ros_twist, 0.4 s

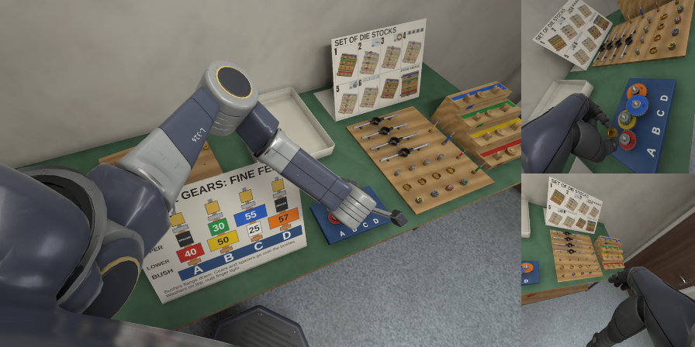R 432 -402 451, 0 0 -100, 100 0 0, 96, tips 15 -12 123, 21 106 124, 4 106 125, -13 107 122, -28 104 102. L 482 -49 102, 0 0 -100, -100 -6 0, 6, tips 15 -32 124, 16 -61 125, 7 -45 63, -10 -42 56, -22 -42 51. Base. Head 24 56. Camera 99 26 738, 52 23 -83, 40 -92 0

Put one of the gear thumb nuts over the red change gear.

right_twist: {linear: {x: 0.000, y: 0.000, z: 0.000}, angular: {x: 0.00, y: 0.00, z: 0.00}}
right_gripper: {position: 0.096}
right_thumb: {thumb_x: 0.000, thumb_y: 0.000, thumb_z: 0.000}
right_index: {index_x: 0.000, index_y: 0.000, index_z: 0.000}
right_middle: {middle_x: 0.000, middle_y: 0.000, middle_z: 0.000}
right_ring: {ring_x: 0.000, ring_y: 0.000, ring_z: 0.000}
right_little: {little_x: 0.000, little_y: 0.000, little_z: 0.000}
left_twist: {linear: {x: -0.001, y: -0.003, z: -0.052}, angular: {x: 0.00, y: 0.00, z: 0.00}}
left_gripper: {position: 0.000}
left_thumb: {thumb_x: 0.000, thumb_y: 0.000, thumb_z: 0.000}
left_index: {index_x: 0.000, index_y: 0.000, index_z: 0.000}
left_middle: {middle_x: 0.000, middle_y: 0.000, middle_z: 0.000}
left_ring: {ring_x: 0.000, ring_y: 0.000, ring_z: 0.000}
left_little: {little_x: 0.000, little_y: 0.000, little_z: 0.000}
cmd_vel: {linear: {x: 0.000, y: 0.000}, angular: {z: 0.000}}
head: {pan: 0.00, tilt: 0.00}
